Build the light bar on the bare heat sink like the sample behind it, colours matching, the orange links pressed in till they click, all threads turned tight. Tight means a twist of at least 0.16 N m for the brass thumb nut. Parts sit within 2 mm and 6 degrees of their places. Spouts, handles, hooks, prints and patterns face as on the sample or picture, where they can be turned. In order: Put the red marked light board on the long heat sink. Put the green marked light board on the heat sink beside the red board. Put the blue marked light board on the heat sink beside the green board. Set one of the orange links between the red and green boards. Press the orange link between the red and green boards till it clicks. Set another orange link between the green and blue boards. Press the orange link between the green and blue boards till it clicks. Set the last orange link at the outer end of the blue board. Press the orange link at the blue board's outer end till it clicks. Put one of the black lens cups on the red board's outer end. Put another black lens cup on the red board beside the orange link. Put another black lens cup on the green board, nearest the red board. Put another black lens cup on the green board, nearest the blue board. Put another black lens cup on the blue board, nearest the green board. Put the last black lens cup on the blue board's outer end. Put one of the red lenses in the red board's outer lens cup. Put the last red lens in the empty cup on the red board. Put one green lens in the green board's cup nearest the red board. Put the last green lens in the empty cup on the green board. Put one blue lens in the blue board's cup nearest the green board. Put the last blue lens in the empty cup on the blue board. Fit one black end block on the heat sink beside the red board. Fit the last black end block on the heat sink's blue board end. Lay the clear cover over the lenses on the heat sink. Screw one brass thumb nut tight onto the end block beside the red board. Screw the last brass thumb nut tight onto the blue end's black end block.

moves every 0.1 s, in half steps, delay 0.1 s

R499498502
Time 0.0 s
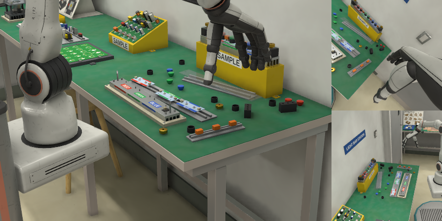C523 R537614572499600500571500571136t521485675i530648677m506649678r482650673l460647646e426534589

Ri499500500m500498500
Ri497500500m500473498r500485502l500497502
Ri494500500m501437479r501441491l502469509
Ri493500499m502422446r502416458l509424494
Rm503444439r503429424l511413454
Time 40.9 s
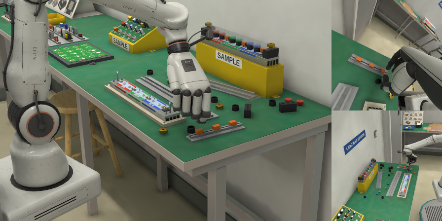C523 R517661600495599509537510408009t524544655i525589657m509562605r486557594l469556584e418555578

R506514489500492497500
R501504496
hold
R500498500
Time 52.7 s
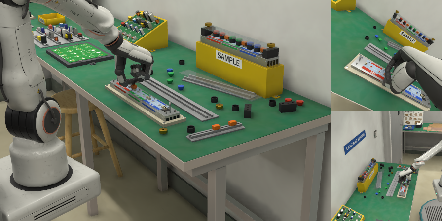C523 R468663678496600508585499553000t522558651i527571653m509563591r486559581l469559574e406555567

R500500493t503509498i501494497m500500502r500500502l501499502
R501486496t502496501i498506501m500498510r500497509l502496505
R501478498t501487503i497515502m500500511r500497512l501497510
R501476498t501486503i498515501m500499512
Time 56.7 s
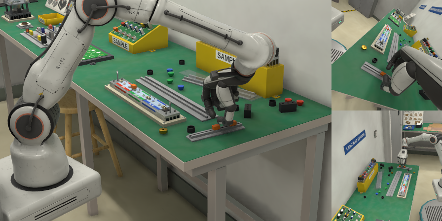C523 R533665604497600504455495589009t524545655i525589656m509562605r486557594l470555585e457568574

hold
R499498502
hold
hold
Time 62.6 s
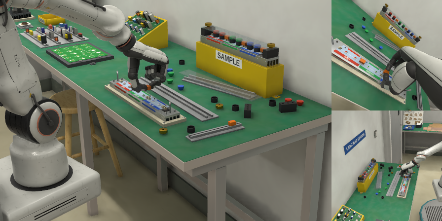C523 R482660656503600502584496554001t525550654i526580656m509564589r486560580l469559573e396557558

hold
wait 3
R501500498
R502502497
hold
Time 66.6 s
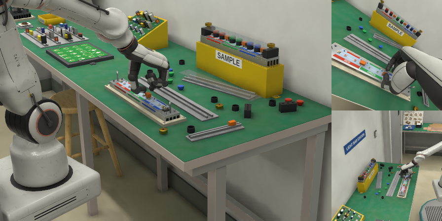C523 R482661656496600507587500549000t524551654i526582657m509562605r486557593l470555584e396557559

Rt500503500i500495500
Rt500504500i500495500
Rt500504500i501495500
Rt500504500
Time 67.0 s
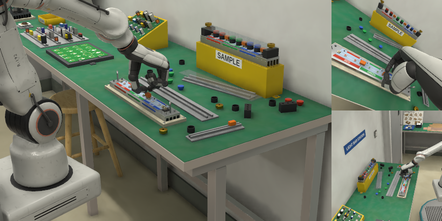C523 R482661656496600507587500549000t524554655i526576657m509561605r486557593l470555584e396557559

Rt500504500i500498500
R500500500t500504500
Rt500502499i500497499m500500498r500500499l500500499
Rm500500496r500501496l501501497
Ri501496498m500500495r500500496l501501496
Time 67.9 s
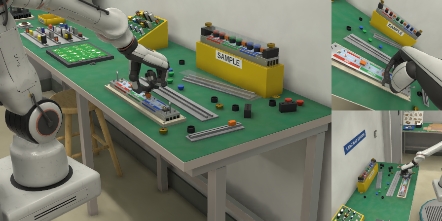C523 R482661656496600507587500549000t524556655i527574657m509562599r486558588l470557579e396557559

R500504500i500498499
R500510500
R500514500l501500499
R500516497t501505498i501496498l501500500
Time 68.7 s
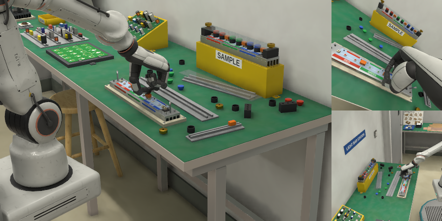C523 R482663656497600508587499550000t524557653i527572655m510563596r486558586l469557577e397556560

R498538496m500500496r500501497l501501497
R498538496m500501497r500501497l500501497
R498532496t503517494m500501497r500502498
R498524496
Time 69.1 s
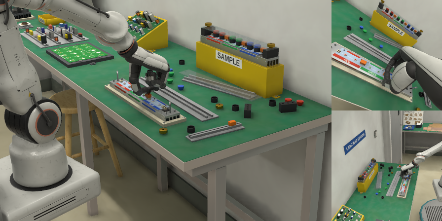C523 R482663657497600508587499550000t524557652i527572653m510563591r486559581l469559573e397556560

R498512496t503515495i502489495m499500500l500500501
R498496496t501504498i500500499m499501505r499500504l501499502
R498484496t500491502i498512502m499499512r500498506l501498506
R500476497t500486503i497516502m500498513r500497511l501498506
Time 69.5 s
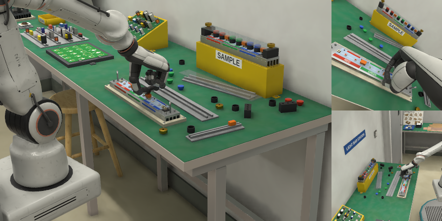C523 R482662656496600507587500550000t524558653i527573655m509563591r486561581l469559573e396557559

R501480498t500487503i498513502m500499509
R501490498t500494500m500499505r500499507l500500502
Rm500500502l500500502
Rl500500502
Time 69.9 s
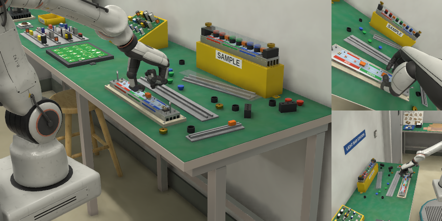C523 R482659656496600507587500549009t524545655i525588657m509562604r486557592l469557579e395557558

Rl500500502
R500492500l501500502
R501478498
R508464493500492500500l501499502
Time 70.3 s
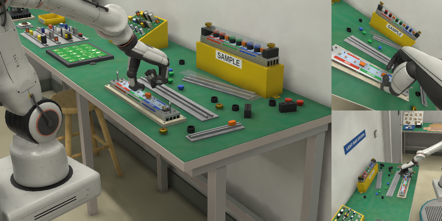C523 R482658656496600507587500549009t524545654i525589657m509561605r486558594l469557582e395557558

R520456483500484500500
R532460477498476499500
R538480473498474499500l500499501
R542496471498474499500
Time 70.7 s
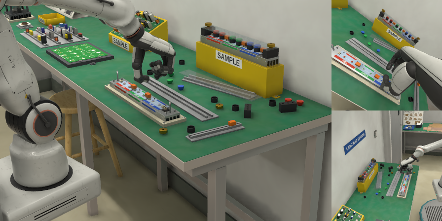C523 R486649652496600506580500561009t524545654i525589657m509561605r486557594l470556584e392558558

R543504470498472499500
R543506470500472497500
R546508469500470497500
R548510466500468497500
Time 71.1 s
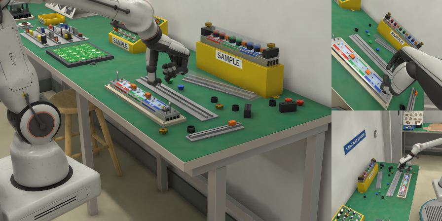C523 R495650646495600505565499576009t524545654i525589657m509561605r486557594l469555584e394556565

R553514463500464497500
R555514461500464497500
R553516463501464498500
R553516463500462497500
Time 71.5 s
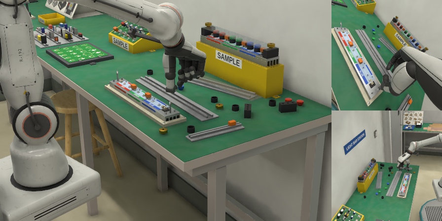C523 R507653638496600504543498590009t524545654i525589657m509561605r486557594l469555584e406554573

R553516463498462499500
R553514463498464499500
R553514463500466497500
R552514461500464497500
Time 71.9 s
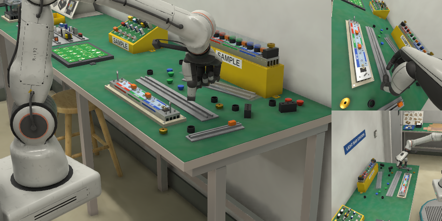C523 R518656630496600503516497599009t524545654i525589657m509561605r486557594l469555584e424556577

R551514463501464498500
R552514464501464498500
R553516463501464498500
R551516463498464499500
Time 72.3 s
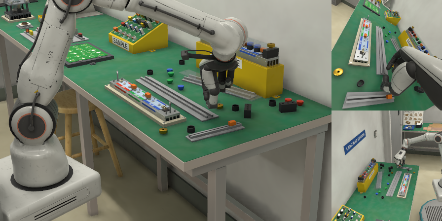C523 R530659622497600504488496599009t524545654i525589657m509561605r486557594l469555584e442561577

R549516465498464499500
R549516465501464498500
R548518466501468498500
R538518473498478499500
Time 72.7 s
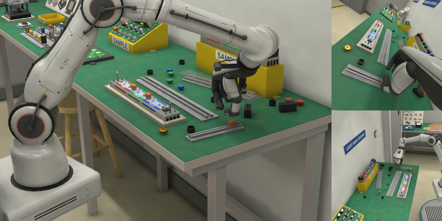C523 R541663614497600505462495592009t524545654i525589657m509561605r486557594l469555584e460570577

R523514482498486499500
R509506492
R501500498
hold
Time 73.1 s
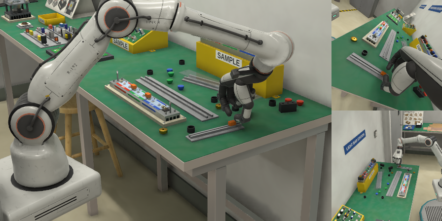C523 R546665611497600504454495589009t524545654i525589657m509561605r486557594l469555584e468577577

hold
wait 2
R496496499
R494496501
hold
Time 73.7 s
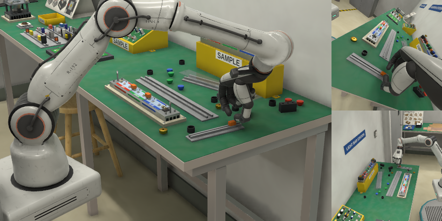C523 R546665611497600504454495589009t524545654i525589657m509561605r486557594l469555584e468577577

hold
hold
R497504500
R497510500500502500500
R496518499
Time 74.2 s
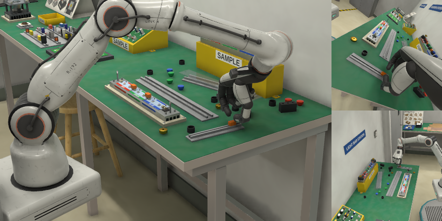C523 R546666612497600504454495589009t524545654i525589657m509561605r486557594l469555584e468576577

R496520499
R498516499
R498510499t500502501i500497500
R498504499t500505501i500495500
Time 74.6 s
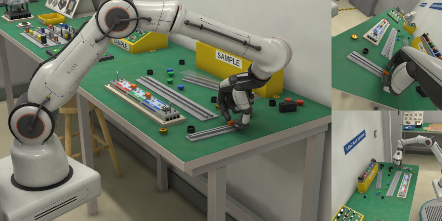C523 R545670611497600504455495589009t524545654i525589657m509561605r486557594l469555584e468577577

Rt500505500i500495500
R497500500i501494500
Rt500503500i501494500
Rt500502500i501494500
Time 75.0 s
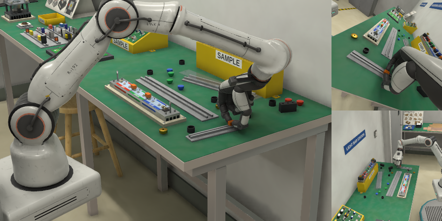C523 R545671611497600504455495589001t524550654i525583657m509561605r486557594l469555584e468577577

Rt500499500i500499499
Rt500501498i500497497m500500498r500500498l501501499
Rt501504497i501495496m500500495r500500496l501501496
Rr500500496
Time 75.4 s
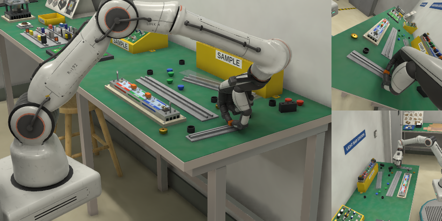C523 R545671612497600504455495589001t524549654i526581656m509562604r486557593l470556584e468577577

Rt501506498i501495498m500500495r500500496l501501496
R497490500500502500500m500500496r500500496l501501496
R497478500500506500500m500500496r500500496
R486466505500514500500m500500496r500501496l500501497
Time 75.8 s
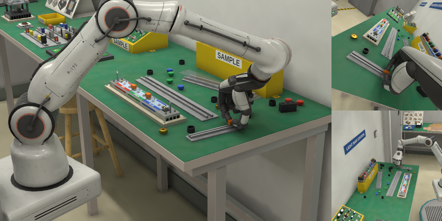C523 R545670612497600504456495590000t524551654i526580656m509562598r486557587l470557578e468577577

R468464513500524500500m500500496r500501496l500501497
R453464519500532497500m500500496r500501496l500501497
R449470521500536497500m500500496r499501496l500501497
R449476521500536500500
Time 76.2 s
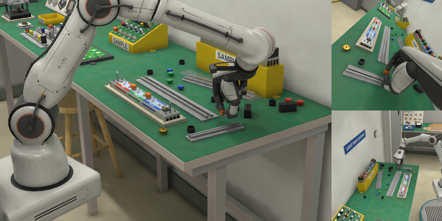C523 R538663615498600503474496597000t524551654i526581656m509562592r486558582l470558575e457569576

R449478521502536501500m500502498r499502498l500501498
R449478521501538498500
R450478520501536498500
R449480521501536498500m500501499r500502499
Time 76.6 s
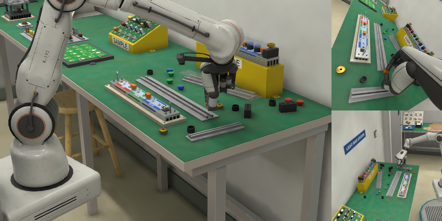C523 R528659620499600504502496600000t524551654i526581656m509563590r485560580l469559572e439560576

R448480523501536498500
R448480523500536500500
R449480521500536500500
R450482523501536498500
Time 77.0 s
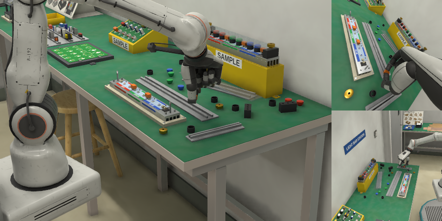C523 R517655625500600504530496595000t524551654i526581656m509564589r486561579l469559572e419555575

R450482523501536498500
R449484521500536500500
R448488523500536500500
R449494524500536500500
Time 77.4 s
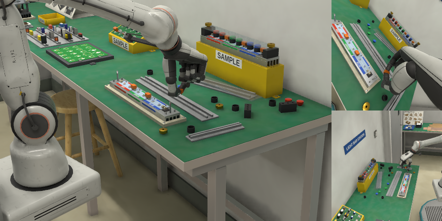C523 R506652629502600503555496583000t524551654i526581656m509564589r486561579l469559572e399555571

R454502521500532500500
R460512517500530500500
R473524512500530500500
R486534509500528500500
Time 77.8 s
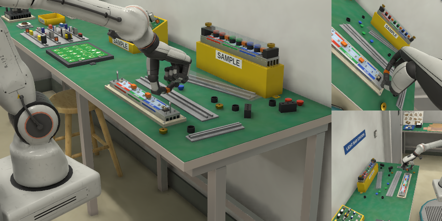C523 R497653633503600502574496567000t524551654i526581656m509564589r486561579l469559572e386558563

R492538507500526500500
R496536502500520500500
R499526502500514500500
R500512500
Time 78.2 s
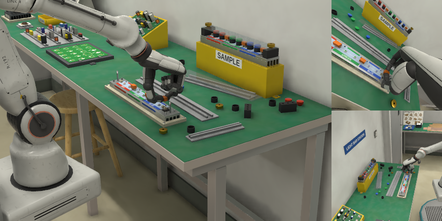C523 R495661634503600501584497553000t524551654i526581656m509564589r486561579l469559572e387558560

hold
hold
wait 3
R503502500
hold
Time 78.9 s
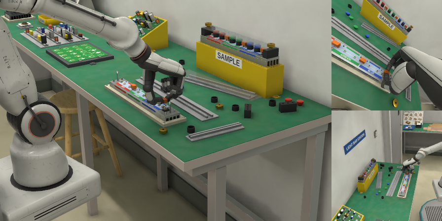C523 R495662634504600501585497552000t524551654i526581656m509564589r486561579l469559572e388558560

R501500498
hold
hold
R497504498504502498500
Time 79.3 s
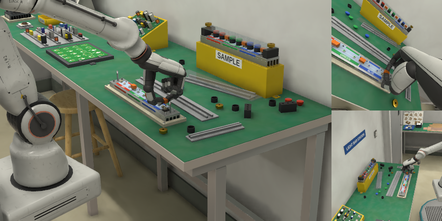C523 R496662634504600501585497552000t524551654i526581656m509564589r486561579l469559572e388558560

R496510495507506498500
R498512496506504499500
R498512499
hold
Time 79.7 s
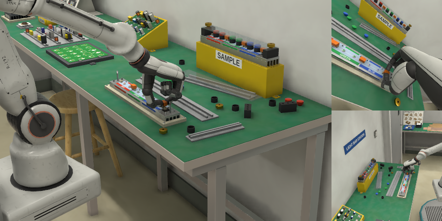C523 R495664634504600504587494550000t524551654i526581656m509564589r486561579l469559572e387558560

R500502500
hold
hold
hold
Rt500502499i500497499
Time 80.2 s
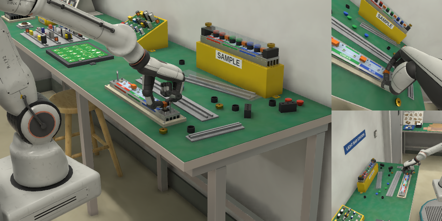C523 R495665634504600504586494550000t524551654i526581656m509564589r486561579l469559572e388558560

Rt500501500i500499500
Rt500499500i500501500
Rt500498500i500502500
Rt500497499i500502499
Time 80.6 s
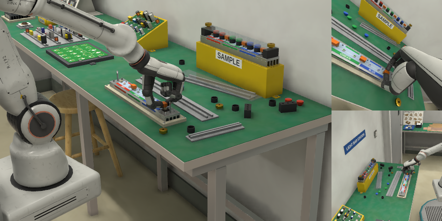C523 R495665634504600504586494550002t524549654i526582657m509564589r486561579l469559572e388558560

Rt500497500i500503500
Rt500497500i499504500m500500501r500500501l500500501
Rt500499501i499504500m500499507r500500504l500499502
Rm500499508r500497508l501497507
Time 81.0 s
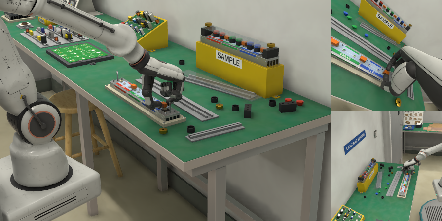C523 R495665634504600504586494550008t524546654i525586657m509564590r486561580l469559573e388558560

Rm500500508r500495507l501498505
R501496498m500500508r500497508l501498507
R501486498500500503500m500500503r500499506l501499506
R500480500502500507500m500500503
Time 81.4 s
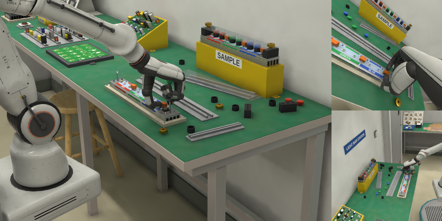C523 R495664634504600504586494550008t524546655i525588657m509563601r486557590l469556580e387558560

R499480504505500514500m499500503r500500503
R499486504505500514500l500500501
R502492504504500508500
Rm500499502
